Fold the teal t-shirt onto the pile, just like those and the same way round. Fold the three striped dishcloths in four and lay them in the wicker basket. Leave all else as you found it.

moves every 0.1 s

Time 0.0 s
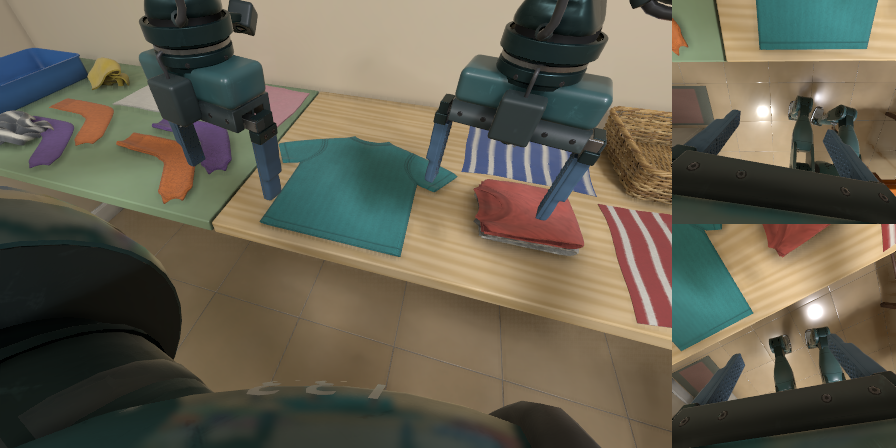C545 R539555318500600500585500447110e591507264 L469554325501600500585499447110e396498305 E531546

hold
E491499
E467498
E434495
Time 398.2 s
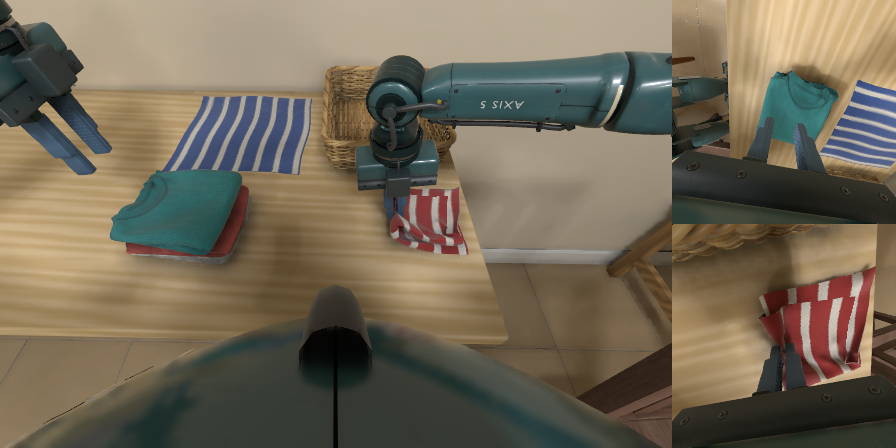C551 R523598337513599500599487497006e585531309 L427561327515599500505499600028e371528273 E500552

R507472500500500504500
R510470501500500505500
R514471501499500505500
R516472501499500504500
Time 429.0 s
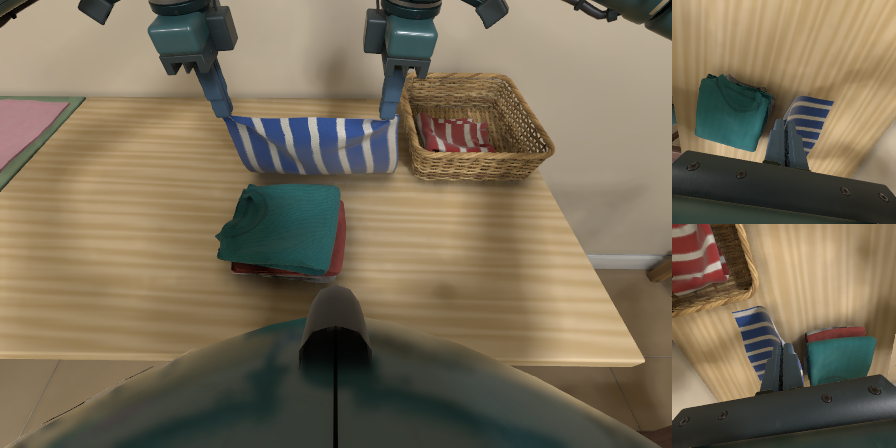C551 R516561351494600503498503400002e582520309 L460560352507600503501497600002e400525305 E500552

R500509506502499500500 L500509507
R501515509 L500515509501500500500
R501517510501500500500 L501518510501500500500
R500516509501500500500 L501517509
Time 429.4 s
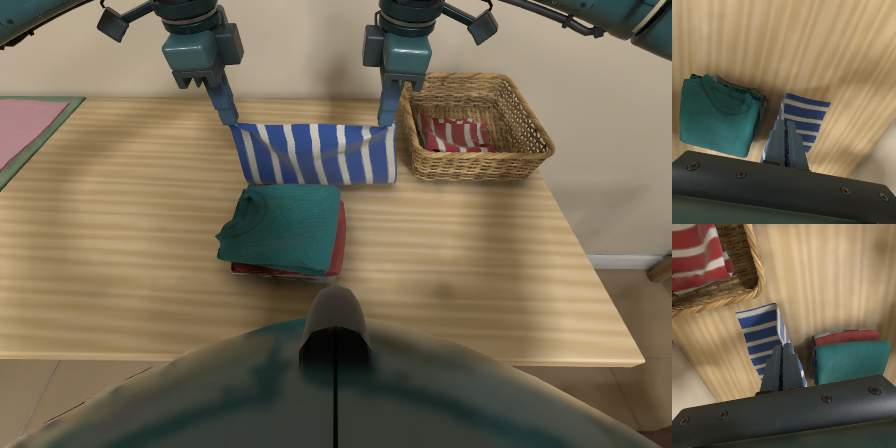C551 R516566354494600505498505400002e582522309 L461566356507600505501495600002e401527305 E500552

R500515508502500500500 L501515508501500500500
R501515507 L500514508502500500500
R501512506501500500500 L500512507
R500508505 L500508505
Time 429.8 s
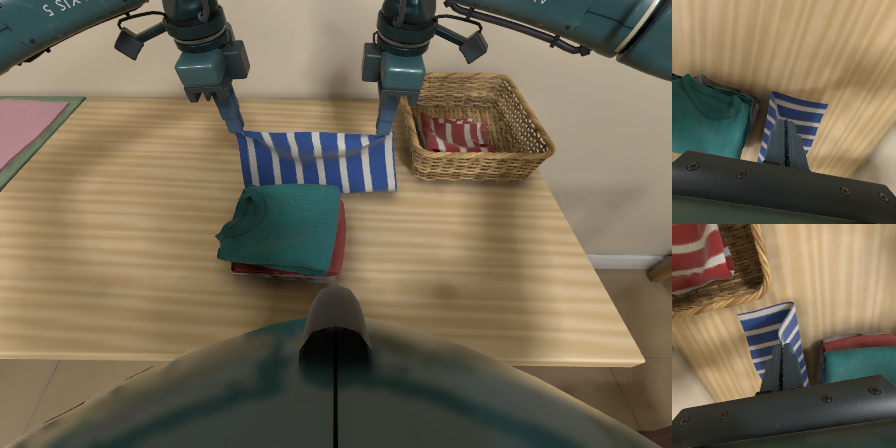C551 R516572357494600507498507400002e581525310 L461572359507600507501493600002e402530306 E500552

hold
L500501501
R500500500
hold
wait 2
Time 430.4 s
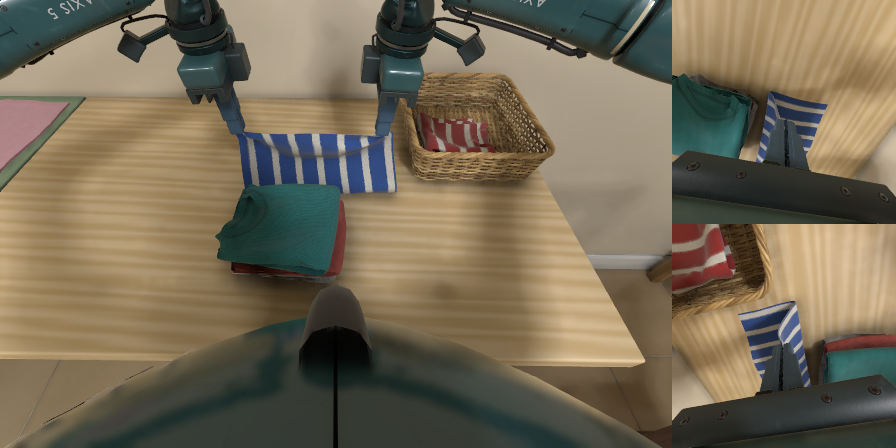C551 R516572357494600507498507400002e581526310 L461572359507599507501493600002e402530306 E500552

R501502504 L501502504
R502504509501501499500 L501504510
R503508515 L502507516501501500500
R504510518501501498500 L503510520
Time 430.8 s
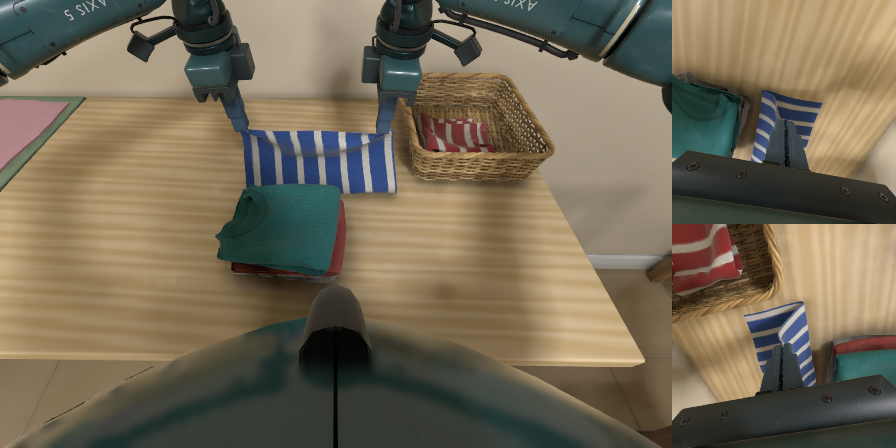C551 R517575362495600508497508400002e580526311 L462574364508599508502492600002e404531308 E500552

R505513519501501498500 L503513521501501501500
R504514518501501498500 L503515520501501501500
R504516516500502497500 L503516518501501500500
R503519515499501497500 L503518517501501500500
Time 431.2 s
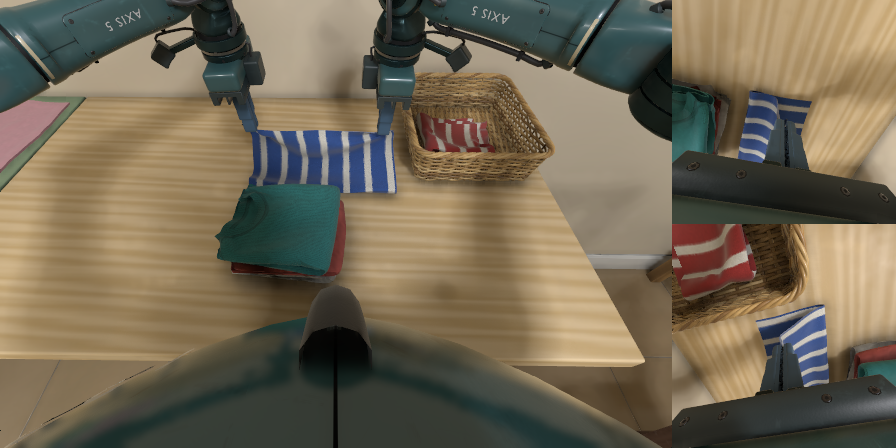C551 R519581369499600508495508400002e575529312 L463581373507599508503491600002e411533311 E500552

R503521514499501497500 L503520516
R503521513500501497500 L502521514500501500500
R502521511500501497500 L502523512
R502522509499500497500 L502523510501502500500
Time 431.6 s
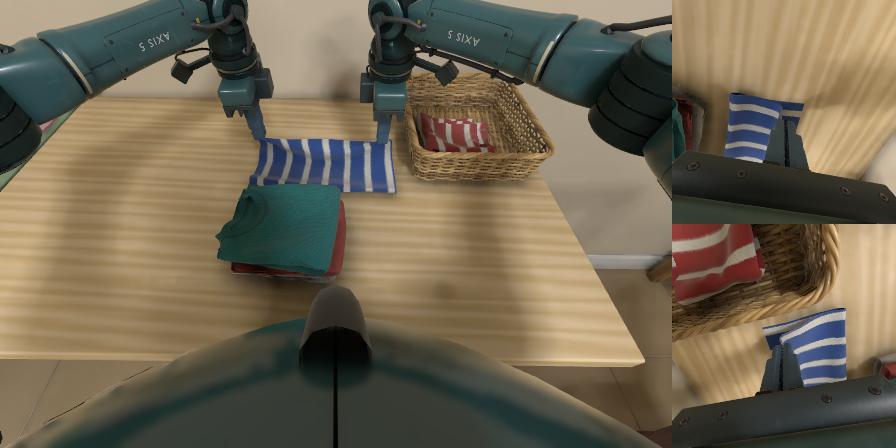C551 R520590374503600507494507400002e569533314 L464590378507599508504491600002e416537313 E500552

R502523507499500497500 L502524508
R501522505499500498500 L501523505
R501518503 L500519503
R500514501 L500513501500500500500
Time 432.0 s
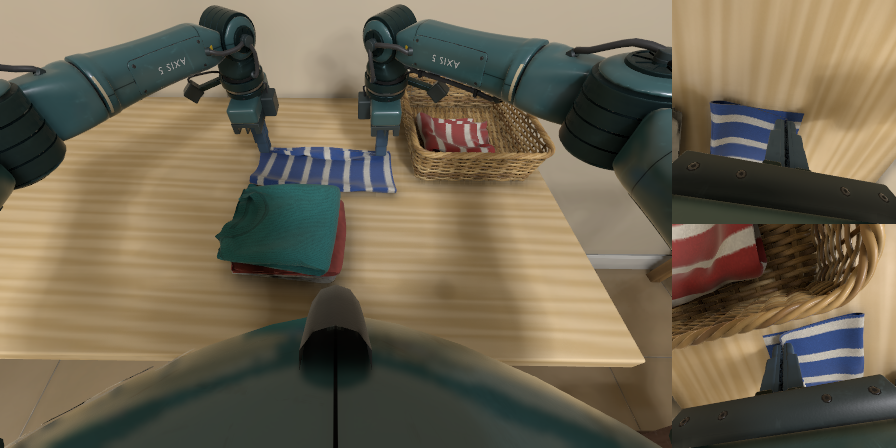C551 R520599376505600505494506400002e564537314 L465599381507599509506491599002e419541313 E500552

R501507500 L501507500
hold
hold
hold
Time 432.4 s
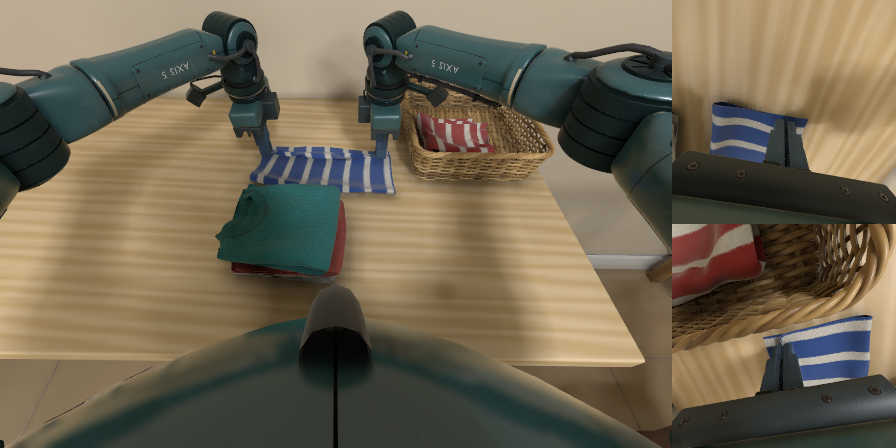C551 R521600376505600505494506400002e564538314 L465600380507599509506491599002e420542313 E500552

R500500501505500500510 L499500502502500500507
R500501503508501499514 L499501504503500501513
R500501504506501499500 L500501504
R499500505503500500509 L501501503501500500508
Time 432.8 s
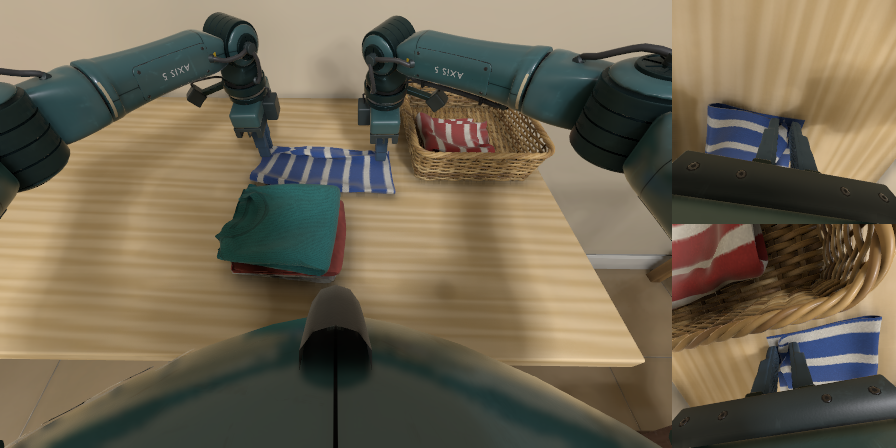C551 R521600378506599513493514401020e567538314 L465600382507599511506488599020e420542313 E500552

R500500504 L500500504
R500501504 L500500504
R500501505 L501500503
R500500506 L500500502
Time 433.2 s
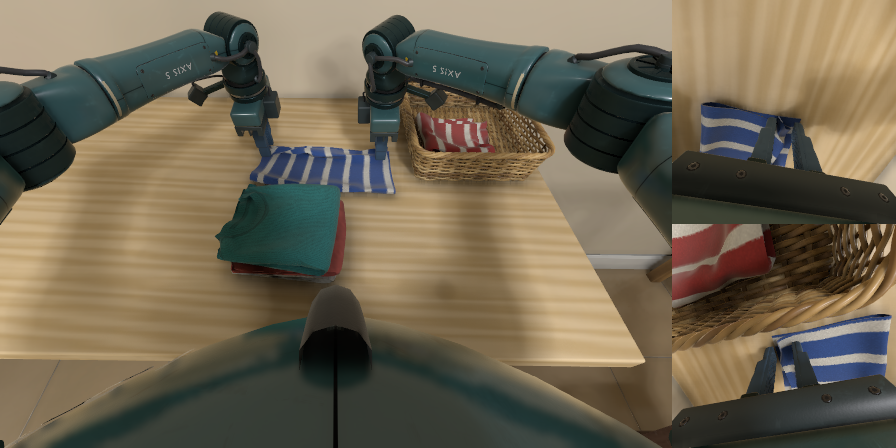C551 R521601380506599514494514401022e566538314 L465600383507599512506488599022e421542313 E500552

R500500507 L500500502
R499500507 L500499503
R499496508 L500496505
R500491508 L500492506
